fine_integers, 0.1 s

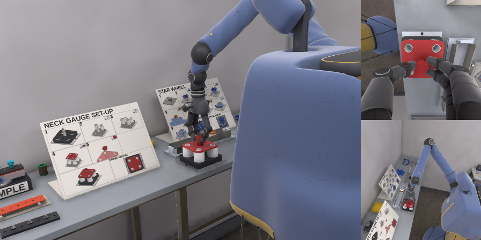R 575 -69 117, 0 0 -100, 100 -7 0, 22, tips 0 -22 175, 15 23 177, -15 23 177. Base. Camera -525 840 629, 77 -57 -29, -61 -79 -6
57485,-6913,11697,-22973,-21426,85,2197,0,-2183,17544,1517,2270,17709,-1517,2258,17720,0,0,0

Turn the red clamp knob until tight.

57526,-6784,11881,-26764,-16404,88,725,0,51,16600,1517,495,17080,-1517,502,17083,12,17,3
